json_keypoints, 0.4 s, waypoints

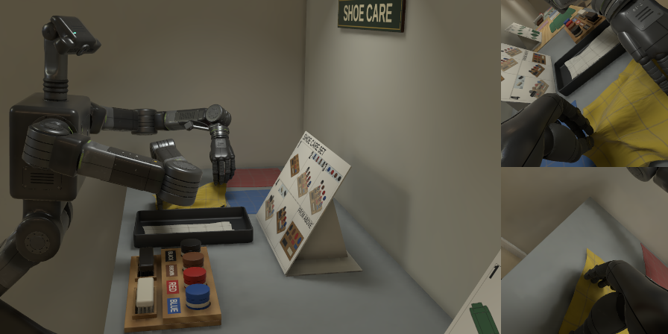R 295 153 17, 0 2 -100, 0 100 2, 96, tips 15 -9 124, 21 103 125, 4 105 125, -12 104 122, -28 102 104. L 482 206 70, 0 -2 -100, 0 100 -2, 0, tips 15 -41 124, 21 -56 126, 4 -55 125, -12 -50 122, -27 -52 109. Base. Camera 327 -1640 602, 14 96 -25, 99 -14 0
{"right": {"points": [295.6, 150.9, 136.6, 295.4, 95.2, 15.6, 294.8, 211.2, 17.8], "thumb": [15.0, -8.8, 124.0], "index": [21.0, 102.7, 125.0], "middle": [4.0, 105.4, 125.4], "ring": [-12.4, 103.8, 122.1], "little": [-28.1, 101.7, 103.7]}, "left": {"points": [482.8, 209.1, 190.1, 482.4, 216.5, 69.9, 482.5, 196.5, 70.3], "thumb": [15.0, -41.4, 124.1], "index": [21.4, -56.1, 125.7], "middle": [3.9, -55.3, 125.0], "ring": [-12.5, -49.9, 121.6], "little": [-27.3, -52.4, 109.1]}, "base": [0.0, 0.0, 0.000]}

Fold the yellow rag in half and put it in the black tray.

{"right": {"points": [297.5, 159.6, 144.0, 297.3, 109.1, 22.9, 296.7, 215.4, 25.3], "thumb": [14.9, -3.2, 124.5], "index": [21.1, 96.4, 125.4], "middle": [4.0, 96.1, 125.7], "ring": [-12.4, 95.9, 121.9], "little": [-28.1, 99.4, 105.8]}, "left": {"points": [482.7, 209.1, 190.3, 482.3, 216.4, 70.1, 482.4, 196.4, 70.6], "thumb": [15.3, -42.1, 124.0], "index": [21.3, -55.0, 125.0], "middle": [4.0, -54.8, 124.2], "ring": [-12.5, -50.5, 121.6]}}
